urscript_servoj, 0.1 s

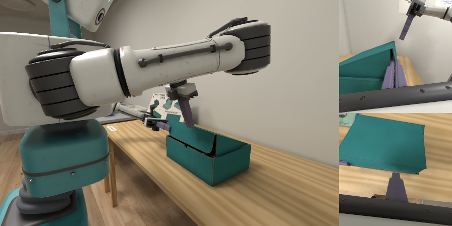R joints 102 23 -89 111 -97 90 87, 455 -43 227, 34 1 -94, 2 -100 0, 0. L joints 55 54 -80 73 -6 70 -105, 482 145 154, 2 -100 0, -98 -2 19, 2. Torso joints 371. Base. Camera 36 -558 405, 52 83 -20, 85 -53 0
servoj([1.7847, 0.4017, -1.5537, 1.9320, -1.6997, 1.5732, 1.5120]) # right
rq_move(255) # right
servoj([0.9556, 0.9370, -1.4024, 1.2673, -0.0987, 1.2279, -1.8318]) # left
rq_move(251) # left
set_torso([0.371])
set_base([0.000, 0.000, 0.0000])

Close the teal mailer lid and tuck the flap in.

rq_move(254) # right
servoj([0.9438, 0.9323, -1.3957, 1.2610, -0.1031, 1.2303, -1.8650]) # left
rq_move(254) # left
set_base([0.000, 0.000, -0.0001])
